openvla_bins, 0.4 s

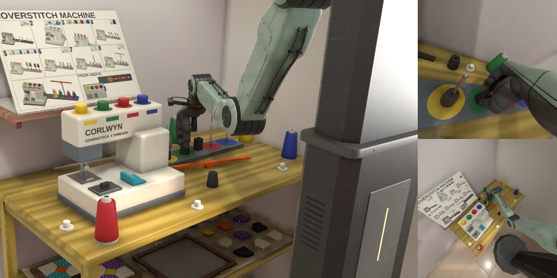R -87 9 1731, -6 95 30, -26 -30 92, 21, tips 18 34 149, 31 72 150, 8 76 150, -13 52 67. Base. Camera 615, 6 -95 -31

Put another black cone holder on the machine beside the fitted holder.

128 128 128 128 128 128 56 126 113 131 129 137 130 128 135 130 128 128 128 128 128 128
